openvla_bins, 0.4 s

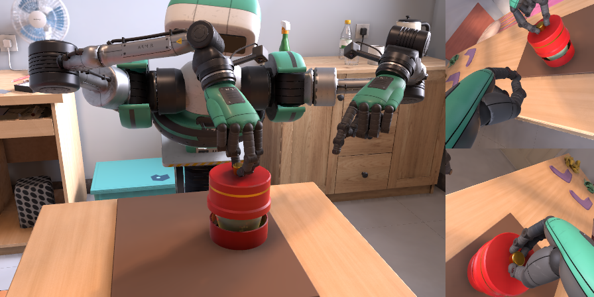R 32 28 740, -1 93 36, 47 32 -82, 15, tips 15 30 124, 25 58 126, 5 62 125, -10 43 56, -22 42 51. L 252 -4 803, -9 96 26, 66 -14 74, 0, tips 33 -78 95, 29 -110 121, 5 -40 64, -10 -37 59, -22 -37 54. Base. Camera 1194, 0 -93 -36

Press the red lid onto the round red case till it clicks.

128 144 134 128 128 128 0 129 128 127 128 128 128 128 128 128 128 128 128 128 128 128 128 128 128 128 128 128 0 128 128 128 128 128 128 128 128 128 128 128 128 128 128 128 128 128 128
